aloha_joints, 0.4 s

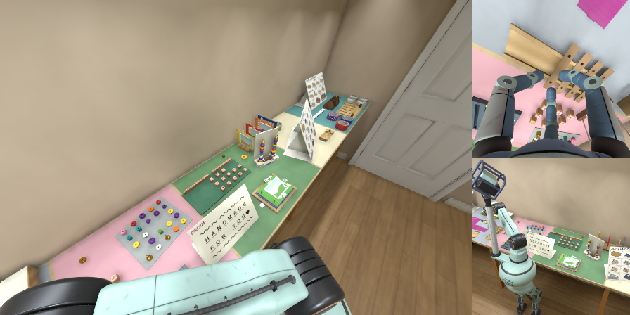R joints -62 57 64 -6 56 65, 295 574 78, 0 1 -100, 100 1 0, 29, tips 0 -23 147, 20 12 147, -19 11 147. Torso joints 302. Base. Camera 27 148 741, 51 -54 -67, -73 -69 0
[-1.076, 0.990, 1.115, -0.110, 0.982, 1.126, 0.20, 0.000, -0.023, 0.147, 0.020, 0.012, 0.147, -0.019, 0.011, 0.147, 0.302, 0.000, 0.000, 0.000]

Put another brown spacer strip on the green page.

[-1.070, 1.015, 1.084, -0.119, 0.990, 1.116, 0.20, 0.000, -0.022, 0.147, 0.020, 0.012, 0.147, -0.018, 0.011, 0.147, 0.302, 0.000, 0.000, 0.000]
